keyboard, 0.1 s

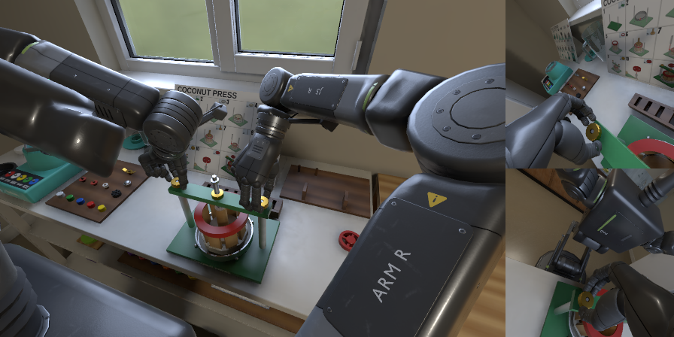R 5 362 330, 1 100 0, -58 0 -82, 22, tips 15 27 124, 24 64 125, 6 64 125, -10 42 56, -22 42 51. L -192 359 401, 0 100 1, 72 1 -69, 33, tips 15 -23 124, 24 -71 125, 6 -71 125, -10 -40 66, -22 -39 59. Base. Camera 1288, -2 64 77, 100 4 0

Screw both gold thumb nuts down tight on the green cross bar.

R> d1 e12 x15 middle 0 0 1 L> w1 q11 x1
